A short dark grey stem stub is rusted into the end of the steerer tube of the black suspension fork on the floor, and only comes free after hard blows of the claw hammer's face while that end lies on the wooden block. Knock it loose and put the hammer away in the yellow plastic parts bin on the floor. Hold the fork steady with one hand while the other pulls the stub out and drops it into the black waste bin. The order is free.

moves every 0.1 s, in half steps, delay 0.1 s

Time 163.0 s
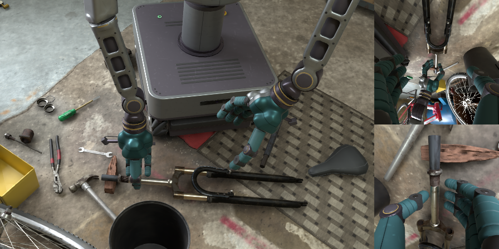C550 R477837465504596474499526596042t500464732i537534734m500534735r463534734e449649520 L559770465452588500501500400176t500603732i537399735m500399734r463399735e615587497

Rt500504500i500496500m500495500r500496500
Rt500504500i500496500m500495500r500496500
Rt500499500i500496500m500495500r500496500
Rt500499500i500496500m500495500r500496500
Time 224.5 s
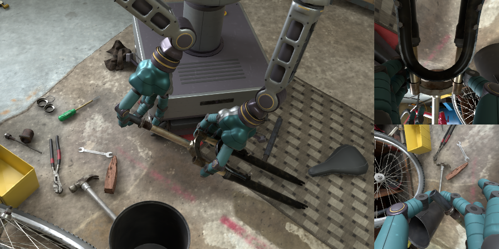C550 R469758471454586477555548568006t500483728i537624732m500518733r463625732e434602492 L539794467453588501495499400120t500579731i537431735m500430734r463425734e595613503

R493484501498502499500t500509497m500476490
hold
R497486501
R499486502
hold
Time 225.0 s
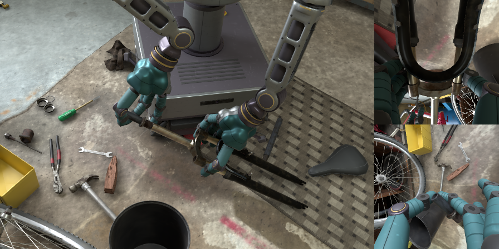C550 R468758471454585476555549568000t500487728i537624732m500513732r463625732e433601492 L539794466453588500496498400116t500577731i537433734m500432734r463426734e596613503

hold
R500494500
R501502498
R499508497
R497510497t500509497m500478490
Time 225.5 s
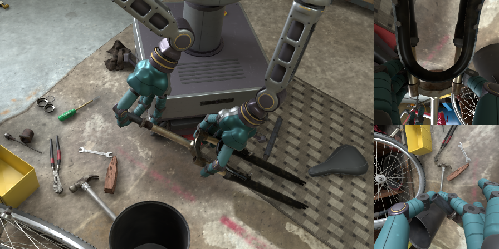C550 R468759470453585477555549568000t500487728i537624732m500512731r463625732e434602492 L539795466453588500496498400116t500577731i537433735m500432734r463426734e595613503

R497510497t500510496
R497512497
R496510498t500511496
R496506498m500480491
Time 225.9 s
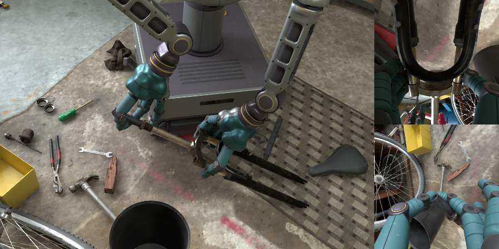C550 R467762469453585477555549568000t500487728i537624732m500509731r463625732e434604493 L539796467453588501496499400116t500578732i537433734m500433734r463427734e594615504

R498502499
Rt500507498i500499501m500486494r500498501
Rt500508497i500500501m500484493r500499501
Rt500510496m500481491r500499500
